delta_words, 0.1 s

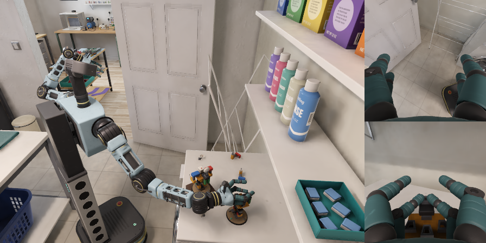R 273 796 673, 96 1 29, 29 -1 -96, 45, tips 19 -31 131, 19 30 131, -19 10 131, -19 -9 131. L -588 558 1540, 69 66 29, 38 2 -93, 112, tips 19 66 131, 19 -66 131, -19 -66 131, -19 66 131. Base. Camera 958, -1 54 84, 100 1 0

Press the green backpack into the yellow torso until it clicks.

R right 1 down 1 near 1 tipleft 1 open 1t500500500i500500500m500496499r500506497 L right 3 up 1 near 2 tipaway 0 B500500500
